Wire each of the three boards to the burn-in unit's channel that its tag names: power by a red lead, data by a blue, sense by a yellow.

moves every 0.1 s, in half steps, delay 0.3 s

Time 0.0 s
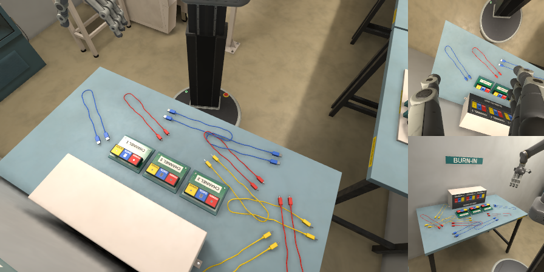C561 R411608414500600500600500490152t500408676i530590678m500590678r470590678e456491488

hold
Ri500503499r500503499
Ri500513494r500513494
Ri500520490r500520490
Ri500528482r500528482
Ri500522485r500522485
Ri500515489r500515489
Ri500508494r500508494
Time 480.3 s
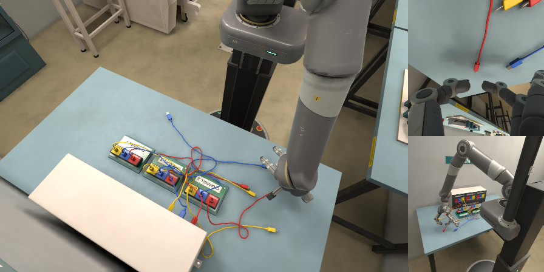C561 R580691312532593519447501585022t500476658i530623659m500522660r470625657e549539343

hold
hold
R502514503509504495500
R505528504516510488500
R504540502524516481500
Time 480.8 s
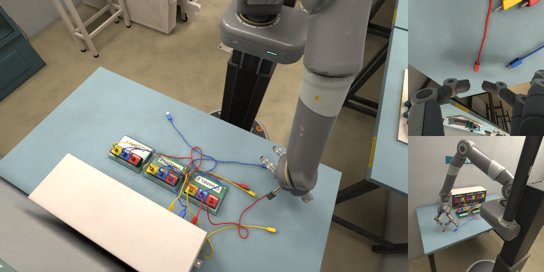C561 R580691313532593519447501585022t500476658i530623659m500522660r470625657e549538343

R502546503529520478500
R501548506524514481500
R502546503514508489500
R501536502
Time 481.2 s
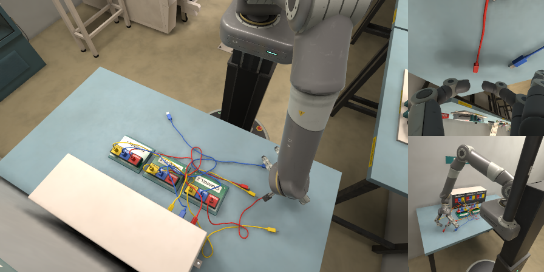C561 R581697314543585529455493589022t500476658i530623659m500522660r470625657e541553337

R500526500t500504500i500502498m500496500
R498514501t500505500m500495500
Rm500495500
R498506501499500498500t500503501m500495500
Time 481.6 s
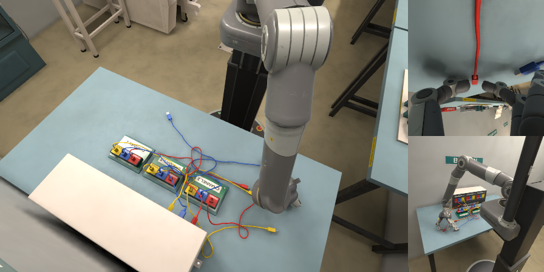C561 R582706314551579534459487590021t500477657i530624658m500521660r470625657e538564334

Rt500502501m500495500
Rt500502501m500495500
Rt500498500m500499499
Rt500500499i500499501m500497498r500498502
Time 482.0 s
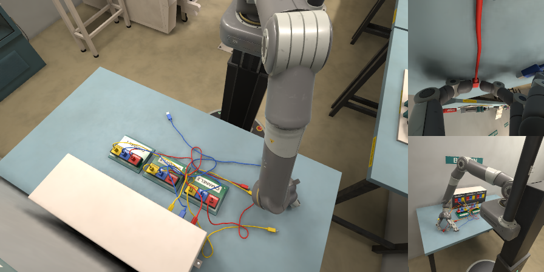C561 R581707314551579534460487591012t500481657i530624657m500516660r470625657e538564334

Ri500494505m500496497r500493506
Rt500502500i500491507m500495498
Ri500491508r500492507
R498498501r500492506
R498492501r500492506
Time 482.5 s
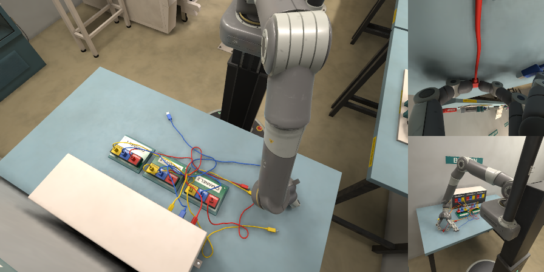C561 R581707314551579534460487591009t500481656i530623658m500514660r470621660e538564334

R500486500t500503499i500492506
R502482499i500492506m500495498r500495503
R500484500i500493505m500496498
R498488501t500502500i500495503m500497499r500499500
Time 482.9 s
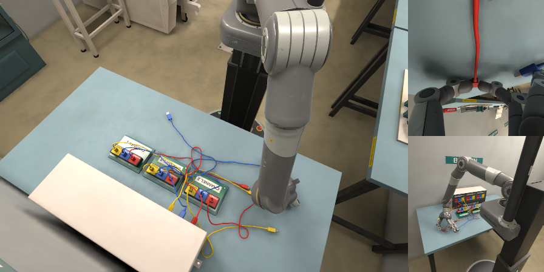C561 R581705314551579534460487591009t500481657i530616664m500514660r470611668e538562334

R500494500i500498501r500499500
Rr500500499
Ri500500499r500501499
hold
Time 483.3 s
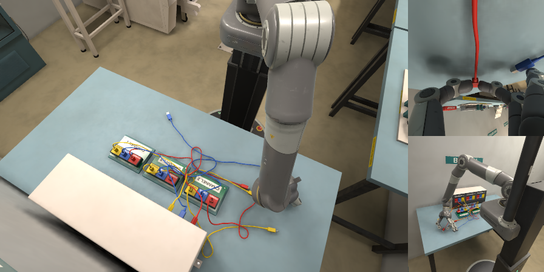C561 R581703314551579534460488591009t500482657i530609669m500514660r470608670e538560335

R498496501t500502499i500501499m500496498r500503499e491498501
R498484501t500504497i500498501m500493496r500499501
R500466500t500505497i500495503m500491495r500493504
R502444499i500493504
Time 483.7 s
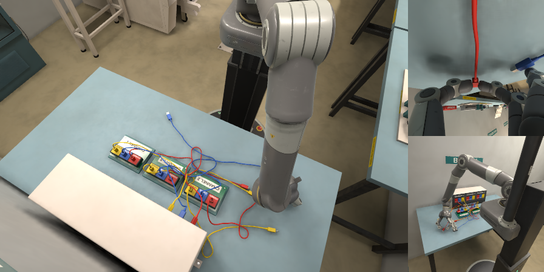C561 R581702314551579534459488591009t500482658i530609668m500514661r470609668e537560335

R497428499502502499500t500505498i500493504r500492505
R486418499506512499500t500506497i500493504m500490495r500492504
R475418497511524498500i500494503r500493503
R469428495517536497500t500507496i500494503m500489494r500496502
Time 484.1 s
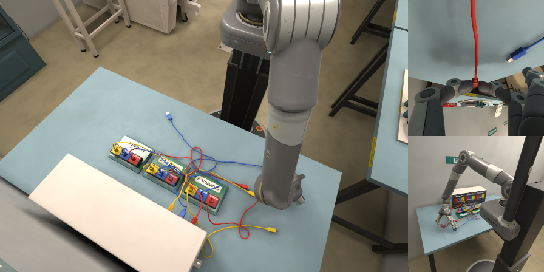C561 R581691314552579533460488591008t500482657i530603672m500513660r470603672e537550338

R467442496521544496500t500508496m500487493r500498501
R462452495525548494500t500509495i500497502m500485492
R459456494525548492500t500510495m500484491r500498501
R455458495524550490500t500511494m500482490e436484525
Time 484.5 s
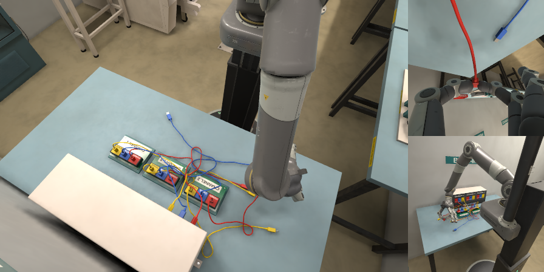C561 R575675313560575527485478596007t500482657i530597675m500513660r470597675e530538344

R453458496523548488500
R449458493521546488500t500512494
R446458493518546487500
R443458495518544487500
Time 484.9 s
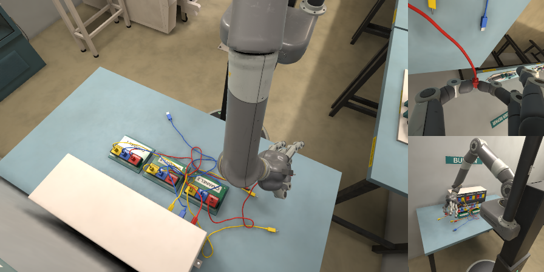C561 R564663311575565512522458588006t500483657i530595676m500512660r470595676e517533350

R439458495515542486500
R436462494513542487500
R436466494514542484500
R432472497514542484500
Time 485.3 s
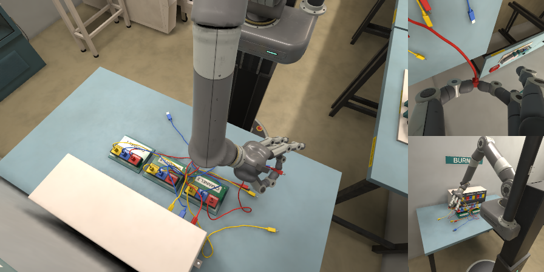C561 R553655310581558496543446572006t500483657i530595676m500513660r470595676e506528358

R431478498512542486500
R429484499511540484500
R426488498510540482500
R425494499510540482500t500510494i500499500m500484491r500499500
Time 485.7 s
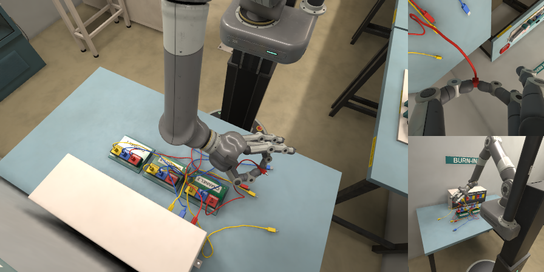C561 R536648308582550472557433546006t500483657i530595676m500513660r470595676e497524367

R424498502511540484500t500511493m500483490
R421500501510538485500m500482489
R418502500506534487500
R416504500504532488500m500482490r500501500
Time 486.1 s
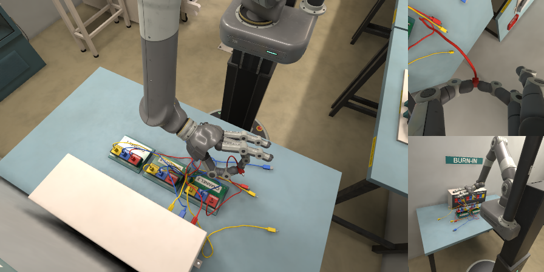C561 R521647308577544454559423525006t500483657i530594676m500513660r470594677e487526375

R414506501503532489500t500510494m500484491
R414504501501532490500t500511493m500483490
R412504502501532490500t500510494m500484491r500499500
R414506501503530489500t500511493m500483490
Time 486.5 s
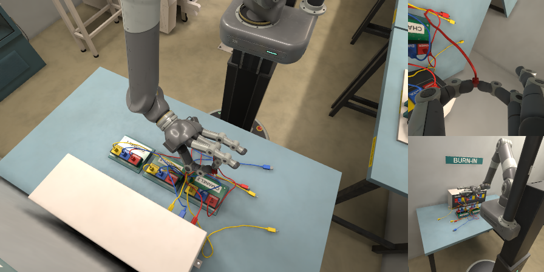C561 R502647307567539437555417507006t500483657i530594676m500513660r470595676e478529382

R415506498502532487500t500510494m500485492
R419510498501534486500t500511493m500483490
R421518497500532484500t500512493m500482490r500501500
R424534490499526487500
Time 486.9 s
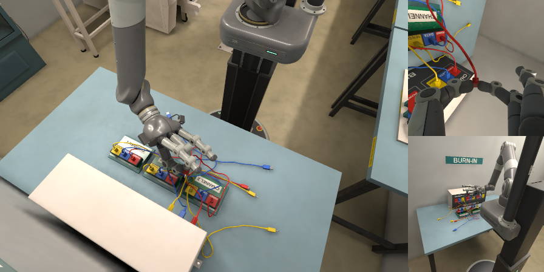C561 R482648307553535423547412493006t500483657i530594676m500513660r470594676e471533389

R430548484499518491500
R451556481500510496500
R474556481t500511494m500484491
R491546485t500512493m500482490
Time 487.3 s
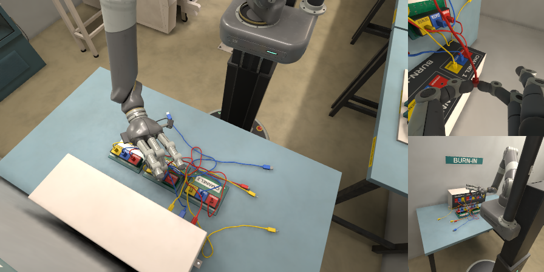C561 R465655305541530414536408485006t500483657i530594676m500513660r470595676e463543392

R497530490501502502500
R498514497t500510494m500484492r500499500
Rt500507496i500499501m500490495
Rt500505497m500492497
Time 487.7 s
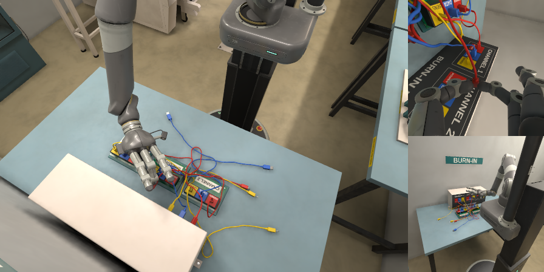C561 R461665301539530413535408484006t500483657i530594676m500513660r470595676e460554390

Rm500492496
Ri500501500
Rr500501500
hold
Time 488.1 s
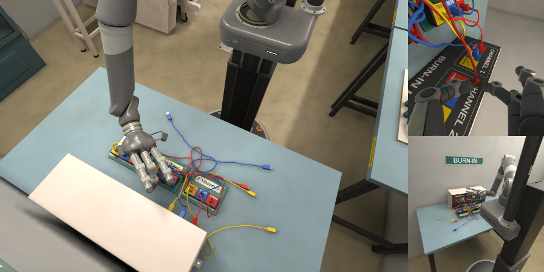C561 R461666301539530413535408484007t500483657i530595677m500513661r470594676e460554390

hold
R499512498t500508495i500501499m500487493r500501499
R499526498t500509495m500485492
R498536497t500510495i500500499
R497538495499498498500m500485492
R497536495t500510494r500499501
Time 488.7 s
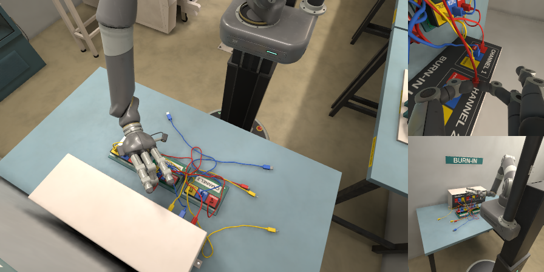C561 R461669301539530413535408484007t500483657i530595676m500513661r470595676e459556389

R495528491
R494516487
R493508485
R494502487
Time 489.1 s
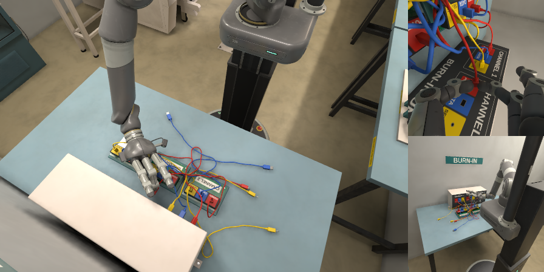C561 R460677299540529413534407485007t500483657i530595676m500513661r470595676e458565388

R494500490
R494498490
R495500491
R498500492t500512493m500482490
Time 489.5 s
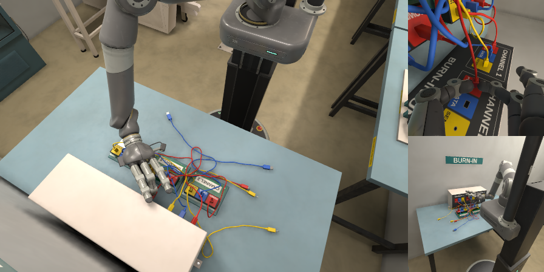C561 R459677297540529413534407485006t500483657i530595676m500513660r470594677e458567386

R498500492t500514492m500479488
Rt500515490m500476485
Rt500517489m500473483
Rt500520487m500470479
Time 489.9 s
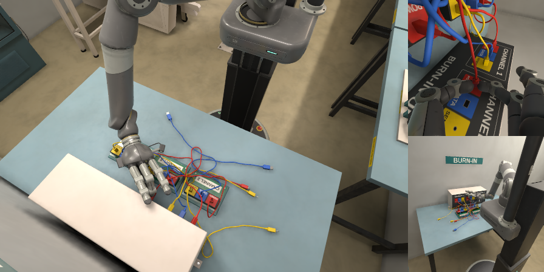C561 R458677296540529413535407485006t500483657i530595676m500513660r470594677e458567386

R495500489
R495502484
R496502481
R495502480
R494502478
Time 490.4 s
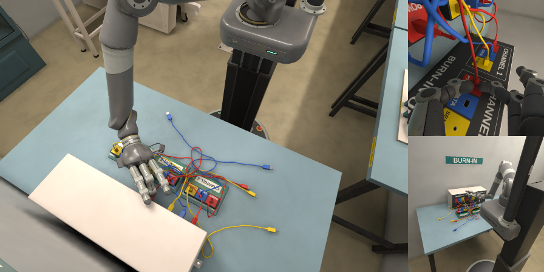C561 R458677296540529413535407485006t500484657i530595676m500513660r470594677e458567386

R496502479t500519488m500469477
hold
hold
R496502481
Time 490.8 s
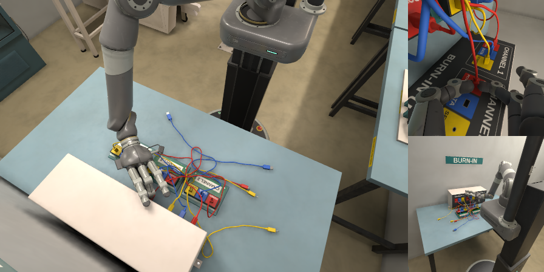C561 R458677294540529413535407485006t500484657i530595676m500513660r470594677e459568385

R495502480
hold
hold
R499500491
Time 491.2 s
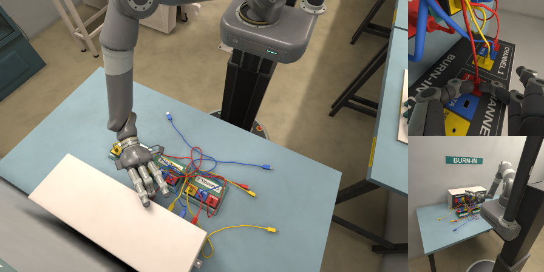C561 R458677294540529413535407485006t500484657i530595676m500513660r470594677e459568385

R502500499t500514492m500475485
R503500501t500505498m500491496
Rt500499500m500501500
Rt500498499m500502500
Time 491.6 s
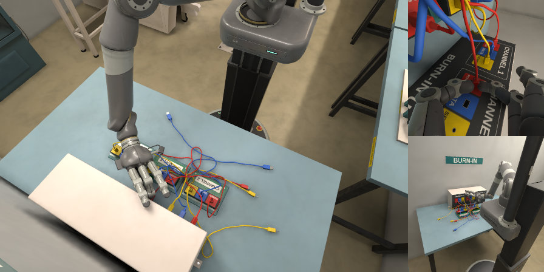C561 R458677294540529413535407485006t500484657i530595676m500513660r470594677e459567385

Rt500497499m500503500
Rt500496500m500504500
Rt500495501i500514493m500505500r500515492
Ri500520489r500520489
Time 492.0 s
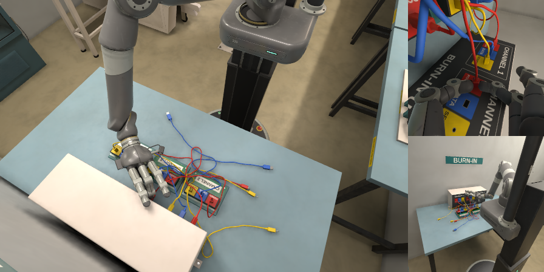C561 R458677294540529413535407485010t500482657i530595676m500515660r470594677e459567385

Rt500499501i500517490m500502500r500523485
Ri500515490r500516489
R498498504t500498500i500512491m500502500r500512491
R492492517t500498500
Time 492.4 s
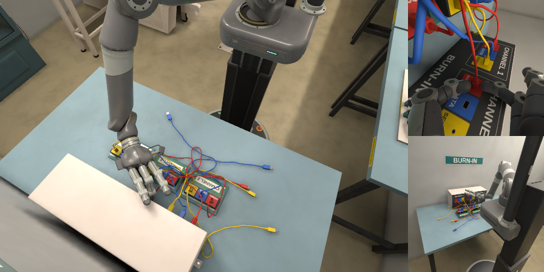C561 R458677294540529413535407485019t500478658i530612666m500520660r470615665e459567385

R484484531502498499500i500506495r500503497
R479470543503492498500
R481458546505484497500r500501499
R486452546510480497500
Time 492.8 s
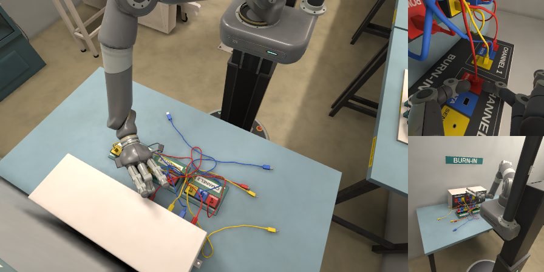C561 R456675298540530413534407484022t500476658i530623659m500521660r470624658e458565387

R490452541510478497500
R495458534507482496500
R498468524505488497500
R498482513
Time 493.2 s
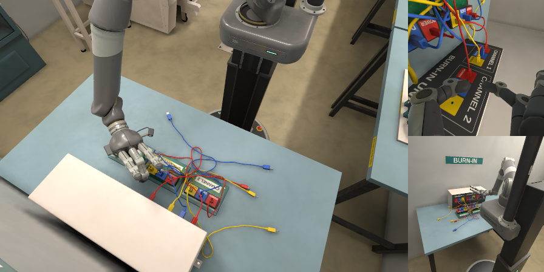C561 R453666308552533421535408483022t500476658i530624657m500522660r470625657e458557391

hold
hold
R504482500503498505500
R510464497510498513500
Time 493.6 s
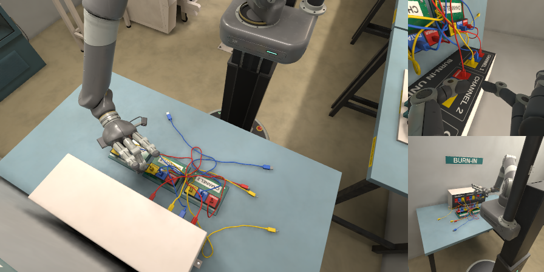C561 R453661312556535425534408483022t500476658i530624657m500522660r470625657e459554392

R514466489521498527500
R518478480531498540500
R519482470537496545500
R520484467538494547500e607414445
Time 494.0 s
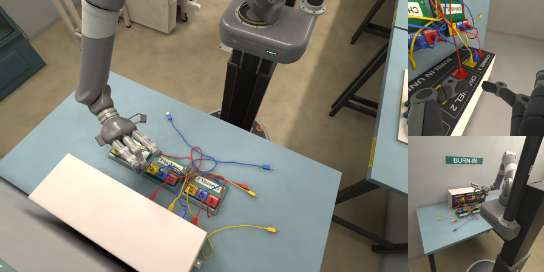C561 R454656311553546429544413476023t500476658i530624657m500522660r470625657e466542388

R520488464536494544500
R519492465536494539500
R519494465534494538500
R518496468534492538500
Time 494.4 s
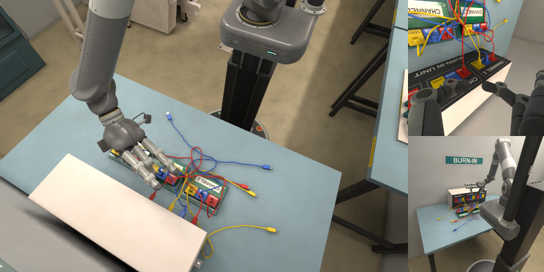C561 R458654304534578447570442459023t500476658i530624657m500522660r470625657e488524376

R516496472536492537500
R512498477535492535500e593508446
R510502482532494530500
R506504487525496522500
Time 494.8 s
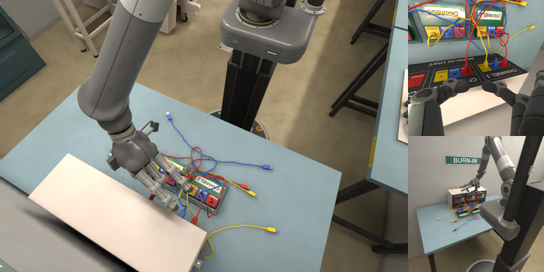C561 R461653298512595471584475452023t500476658i530624657m500522660r470625657e510520363

R505504492517496516500
R502504496510498508500e530516480
hold
R500502500
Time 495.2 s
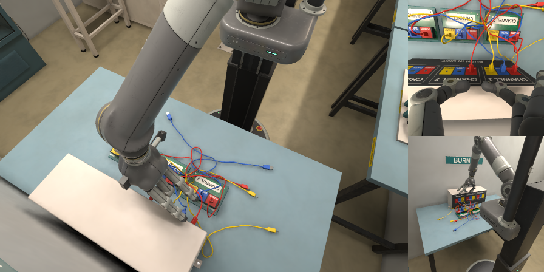C561 R463653296496599490588499453023t500476658i530624657m500522660r470625657e524524355

hold
hold
R516494507498492497500t500498500m500502500
R532488514497482495500
R545490520492466491500
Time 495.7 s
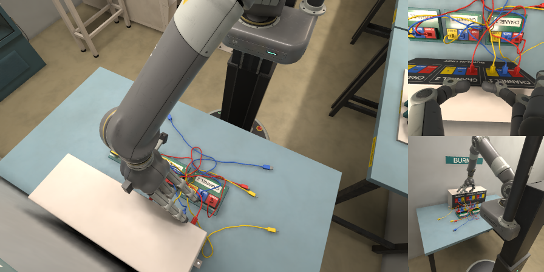C561 R463654296495599491588500453023t500476658i530624657m500522660r470625657e525525353

R557498524490454487500
R563504527490450487500
R574508530490450487500
R586510534490456487500
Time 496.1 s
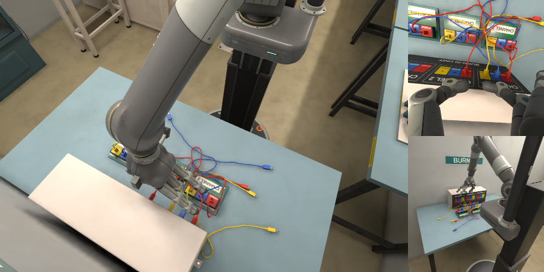C561 R472652300504599486597492476026t500474658i530624657m500524660r470625657e523518360

R596510538493464488500
R598512539495468489500
R600512538497468490500
R600512538495466491500
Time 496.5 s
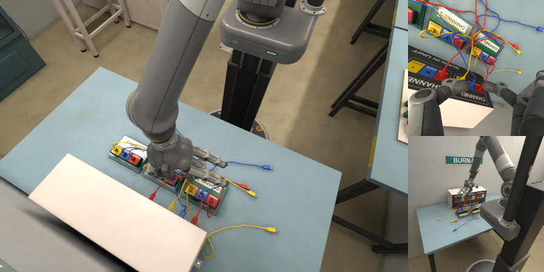C561 R489654306517597482599484507026t500474658i530624657m500524660r470625657e521512367

R597512537495466491500
R596512538496466493500e499490510
R597512537496466493500
R597512537493464492500
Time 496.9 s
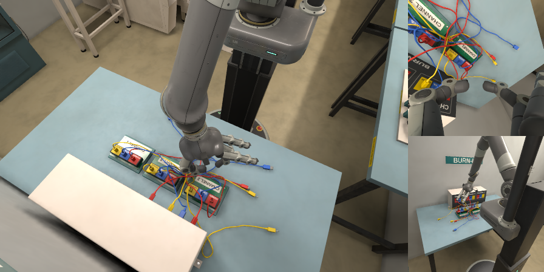C561 R514657315528595485591479535026t500474658i530624657m500524660r470625657e523508371

R597512537491462494500
R589512535490460495500
R580514531488456496500
R571520529482450497500
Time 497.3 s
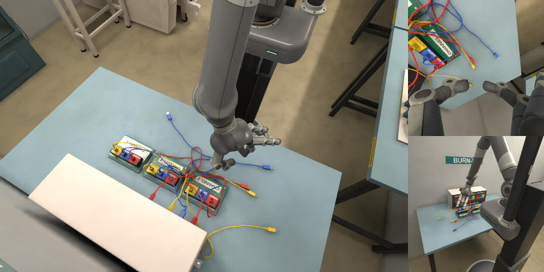C561 R536660324536593489576478561026t500474658i530624657m500524660r470625657e523507372

R565526526478448499500
R555534521478446502500
R547542516480444505500
R538558512485448507500
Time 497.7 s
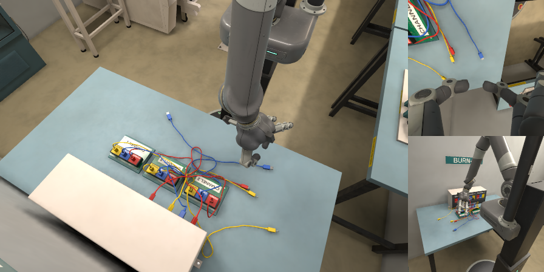C561 R553664330540591491548487587026t500474658i530624657m500524660r470625657e521509370

R529572508491456508500
R516578504494476506500
R507574503
R498558501500500500500
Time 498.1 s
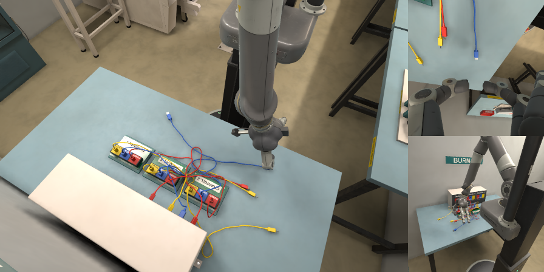C561 R561675333539592496515498599026t500474658i530624657m500524660r470625657e518519360

R498538501
R500518500
R500504500
hold
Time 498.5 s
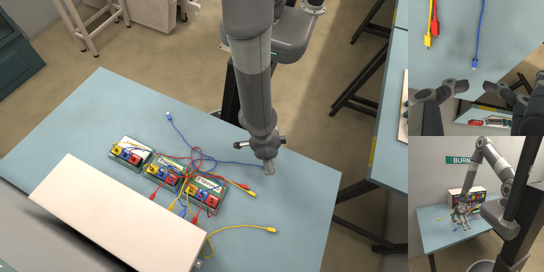C561 R562690333538592497508500600026t500474658i530624657m500524660r470625657e510533353

hold
hold
R500514500502496492500
R501530497506492480500e467548487
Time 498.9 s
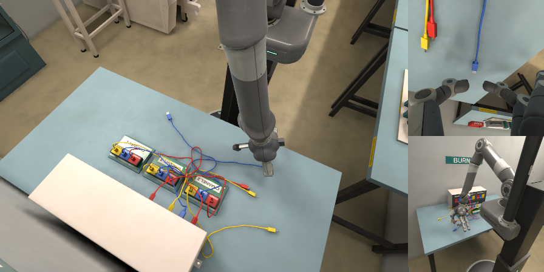C561 R562691333538593497508500600026t500474658i530624657m500524660r470625657e510533353

R500540496509490469500
R498546497510488463500
R497548499508490471500
R498546501504494484500
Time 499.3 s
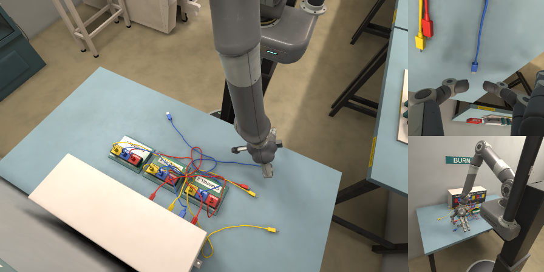C561 R562695333547588502504496600026t500474658i530624657m500524660r470625657e504543350

R501536502
R500524500t500505500m500496500
R500512500t500506500m500495500
Rt500505501m500495500
